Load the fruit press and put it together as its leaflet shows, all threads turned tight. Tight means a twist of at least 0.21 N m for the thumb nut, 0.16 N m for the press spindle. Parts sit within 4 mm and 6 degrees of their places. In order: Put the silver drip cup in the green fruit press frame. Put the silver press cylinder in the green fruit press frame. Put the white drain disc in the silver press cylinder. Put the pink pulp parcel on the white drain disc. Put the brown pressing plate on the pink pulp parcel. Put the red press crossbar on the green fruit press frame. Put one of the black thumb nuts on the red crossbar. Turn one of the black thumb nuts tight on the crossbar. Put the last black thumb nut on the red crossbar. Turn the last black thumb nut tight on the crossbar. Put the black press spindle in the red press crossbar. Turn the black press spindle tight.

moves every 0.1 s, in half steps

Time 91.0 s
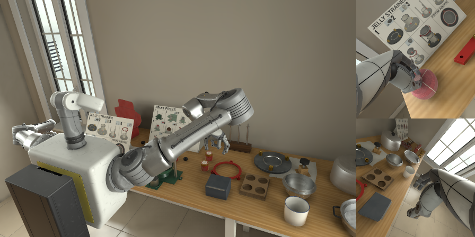C525 R536664503500600500590500457069t512508634i526593635m507593635r489544571e543584439 L290730632509599510430514430014t516466634i526435636m506437635r489455561e283646535

L582420465t501483495
L600430460501504498500t501484495
L607438459t501483495
L606438460t500483495
L607438459500504500500t500483495
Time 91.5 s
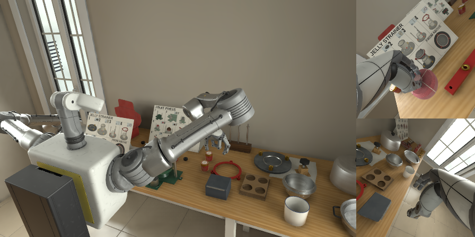C525 R536664503500600500590500457069t512508634i526593635m507593635r489544571e543584440 L314713623509599510428514432014t516466634i526435636m507437635r489453560e277624527

L608438457t500483495
L608438457501504498500t500483495
L607438459t500483495
L607438459499502497500t500483495
L609438459499504497500t500483495
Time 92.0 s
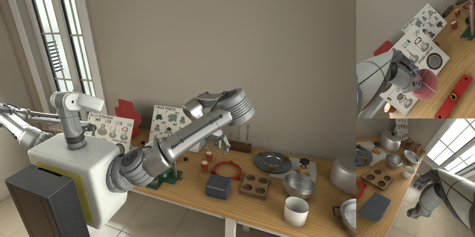C525 R536664503500600500590500457069t512508634i526593635m507593635r489544571e543584440 L338699614510599510427514433014t516466634i526435636m507437635r489453560e276613524

L607440459t500483495
L607440459500502500500t500483495
L609440459501502498500t500483495e516502523
L609444458501504498500t500483495e523510532
L609448458t500483495e526518538
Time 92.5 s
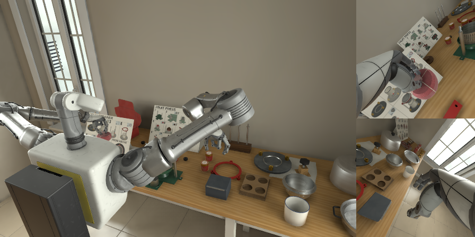C525 R536664503500600500590500457069t512508634i526593635m507593635r489544571e543584440 L366685604510599509425514435014t516466634i526435636m507437635r489453560e279613528

L610452456500504500500t500483495
L612456457t500483495
L615462456499504497500t500483495
L615470456t500483494
L617472455501504498500t500483494
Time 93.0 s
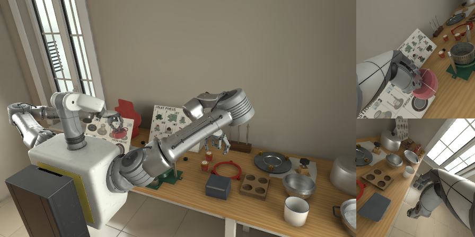C525 R536664503500600500590500457069t512508634i526593635m507593635r489544571e543584440 L398674593511599509423514437014t516466634i526435636m507437635r489453560e289621541

L617480455t500483495
L618484453500504500500t499484495e593536571
L618490453t499484495e604532567
L618492453t499483495e612530564
L616500452500504500500t499483495e618536554
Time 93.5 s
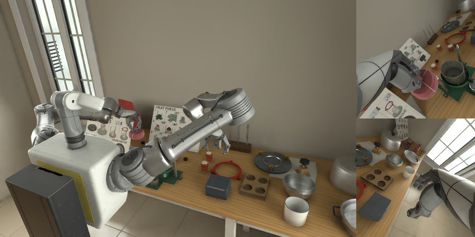C525 R536665503500600500590500457069t512508634i526593635m507593635r489544571e543584440 L428671582511599508422513439014t516466634i526435636m507437635r489453560e313630558

L616504454t499483495e618530545
L610524456501504498500t499483495
L602546459501504498500t499483495
L581568467t499483495
L557588476501504498500t499483495
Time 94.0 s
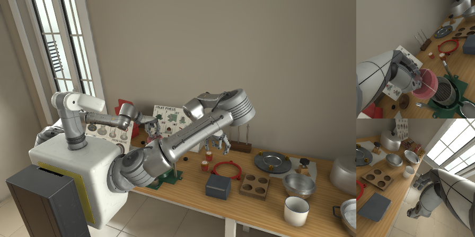C525 R536665503500600501590501457069t512508634i526593635m507593635r489544571e543584439 L456680571511599508420513442014t516466634i526435636m507437635r489453560e341641566

L531586485t499483495
L511568494t499483495e517546492
L501544498t499483495
L496524498t499483495
L497514497t499483495
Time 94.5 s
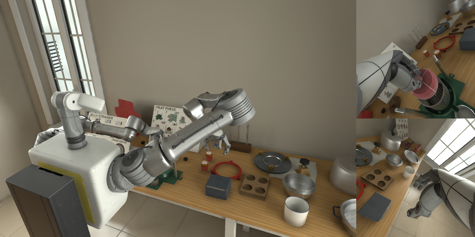C525 R536665503500600501590501457069t512508634i526593635m507593635r489544571e543584439 L460696570511599508419514443014t516466634i526435636m507437635r489453560e345652565

L496508498t499483495
L498504499t499483495
Lt499483495
Lt499483495
L496496498502500501500t498483495
